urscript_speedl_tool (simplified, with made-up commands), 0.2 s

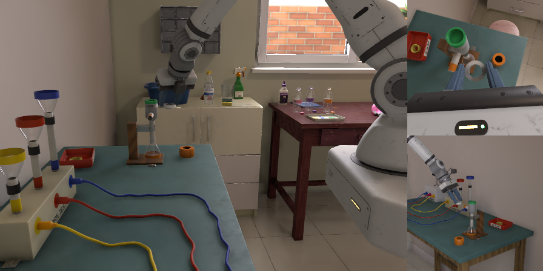R -108 183 1075, -29 79 55, 89 1 46, 40. Camera 398, 0 26 96, 100 -1 0

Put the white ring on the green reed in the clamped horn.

speedl(in_tool([0.143, -0.091, -0.019, 0.02, 0.00, -0.01]), a=5)
rq_move(168)
